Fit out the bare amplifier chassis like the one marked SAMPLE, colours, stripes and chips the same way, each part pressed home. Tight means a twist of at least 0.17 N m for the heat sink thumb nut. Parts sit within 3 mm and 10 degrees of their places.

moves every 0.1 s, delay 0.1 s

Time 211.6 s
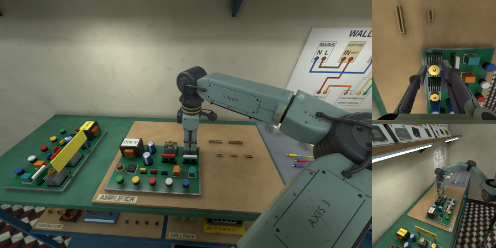C538 R505603354500600500497500400033e571546293 E504538

R500500500500447500500
R500500500500443500500
R500500500500443500500
R500500500500443500500
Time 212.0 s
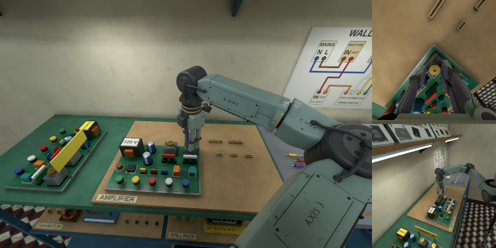C538 R505603354500600500566500425033e573554295 E504538

R500500500500444499500e500503502
R500500500501443500500
R500500499500442500500e500502501
R500501500500443500500e500497499
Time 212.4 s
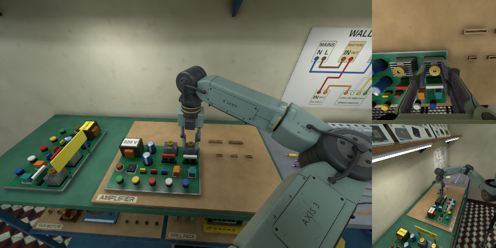C538 R505603354500600500600500500033e573558297 E504538

R500500500500444500500
R500500499500443500500e500499499
R500500500500444500500e500498499
R500499500500443500500e500498499
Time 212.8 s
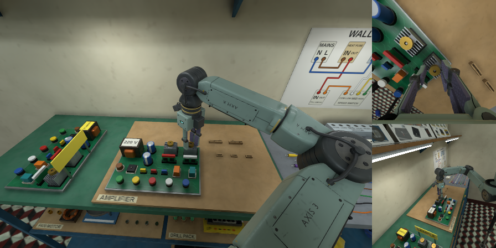C538 R505603354500600500566500575033e573558297 E504538

R500500500500442500500e500498499
R500501500500443500500
R500500500500444500500e500497499
R500500500500449500500
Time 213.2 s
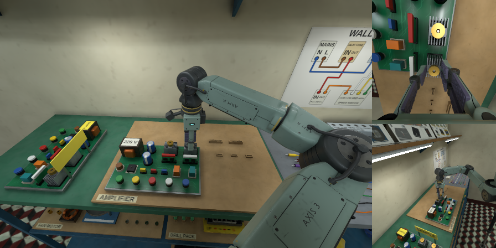C538 R505603354500600500487500599033e573558297 E504538

R501499500501457500478e501503500
R500500500500475500500
R500500500500492500500
hold
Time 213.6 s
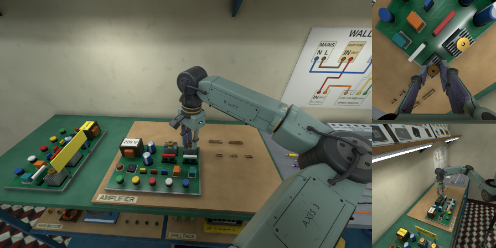C538 R505603354500600500433500574025e573559297 E504538

hold
R500500501500500500500
R499500501500503500500
R499500500500518500500
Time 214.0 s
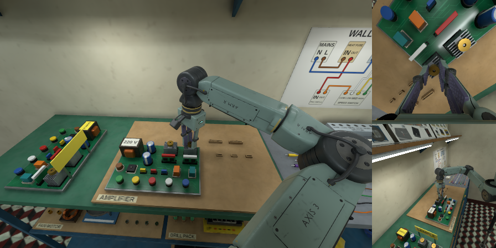C538 R505603354500600500432500573023e573559297 E504538

R499500500500535500500
R499500500500547500500
R499500500500554500500
R499500500500556500500
